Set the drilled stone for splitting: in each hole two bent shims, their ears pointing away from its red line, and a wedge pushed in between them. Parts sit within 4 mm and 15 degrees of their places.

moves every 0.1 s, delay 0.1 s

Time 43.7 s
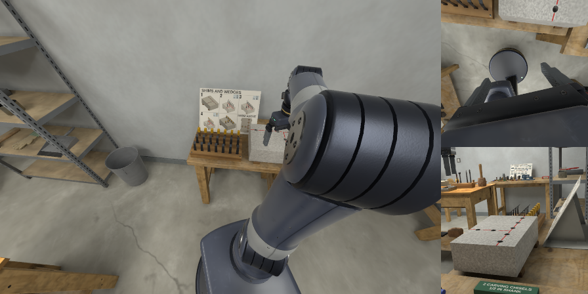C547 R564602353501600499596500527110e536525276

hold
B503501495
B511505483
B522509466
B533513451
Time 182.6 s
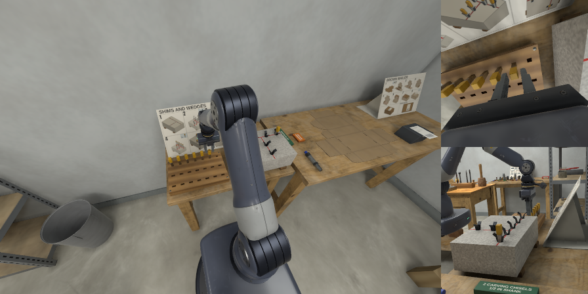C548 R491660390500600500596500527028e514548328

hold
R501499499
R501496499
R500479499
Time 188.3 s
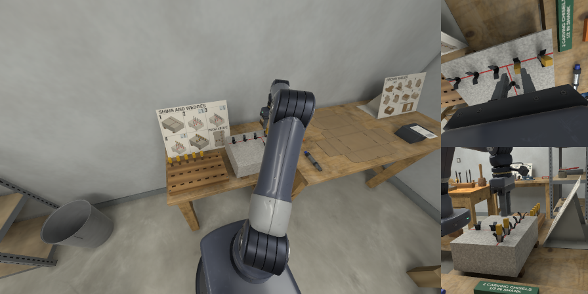C548 R571635414500600501596500527028e552554335

R439500482
R440502482
R439502481
R439503481
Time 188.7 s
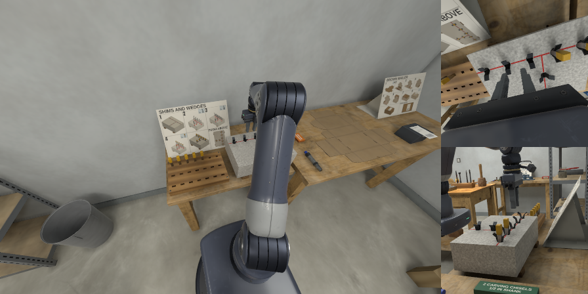C548 R545636406501600500596499527028e540546329

R440504482
R441506482
R440508482
R441509482500501501500
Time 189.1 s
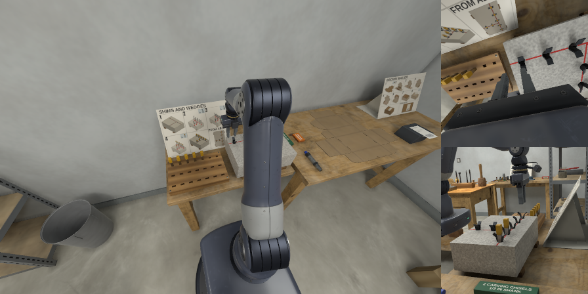C548 R519638399501600500596499527028e529542323

R441511482
R443515482
R443519483
R452523486
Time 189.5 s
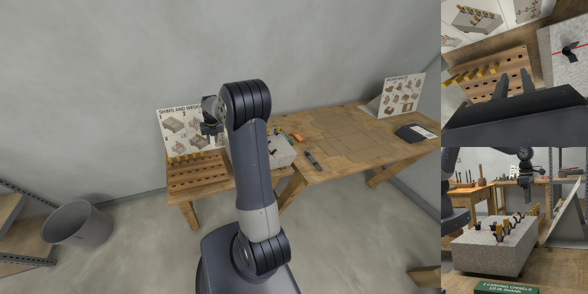C548 R493644391501600500596499526028e518542322

R467525490
R483520494
R494509497
hold
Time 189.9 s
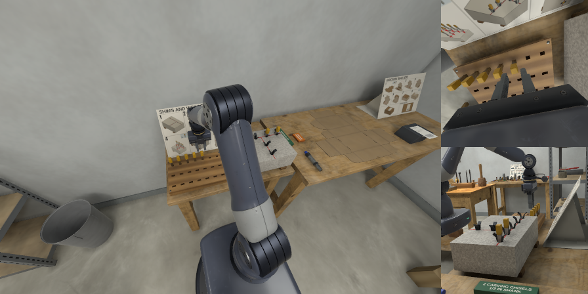C548 R480653387500600500596499526028e510546324

hold
R502499500
hold
hold
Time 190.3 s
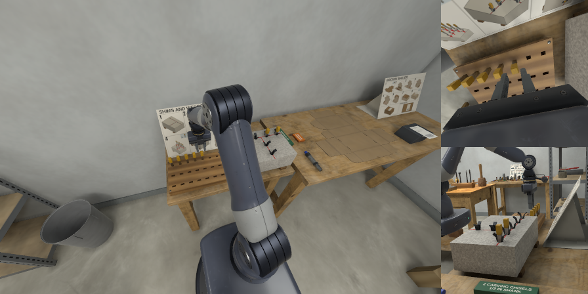C548 R480654387500600500596500526028e510546324

hold
hold
R502499500
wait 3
R501510500500499500500
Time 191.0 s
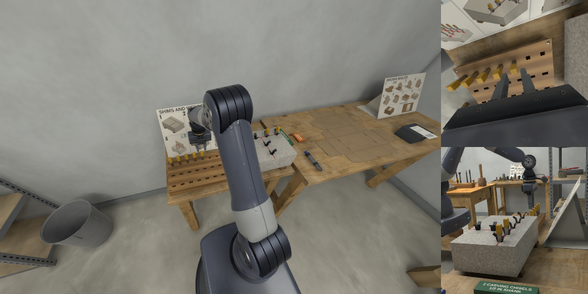C548 R481653388500600500596500526028e510546324

R501520500
R501520500
R501514500500500500472
R501507499
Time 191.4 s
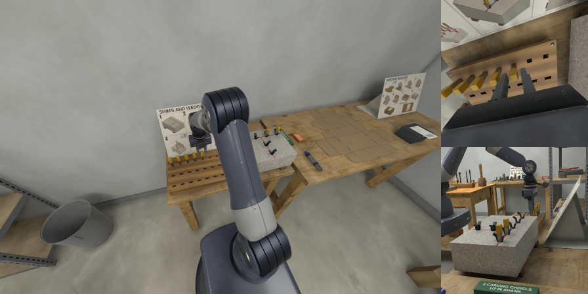C548 R481661388500600500596500527028e509549327

hold
hold
hold
hold
R501496500
